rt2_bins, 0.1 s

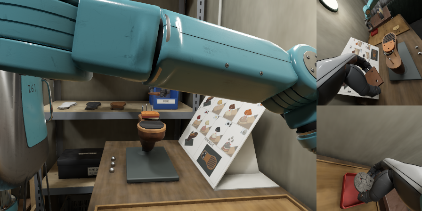R 624 -520 111, 0 0 -100, 74 -68 0, 55, tips 15 9 125, 21 78 126, 4 79 125. L 529 196 227, 0 0 -100, -45 89 0, 53, tips 15 -10 124, 24 -78 126, 6 -78 125. Base. Camera 308 -702 314, 24 96 -15, 97 -24 2

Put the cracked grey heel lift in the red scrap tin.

0 128 128 124 128 128 128 150 128 128 128 128 128 128 128 128 128 128 128 128 128 128 128 154 128 128 128 128 128 128 128 128 128 128 128 128
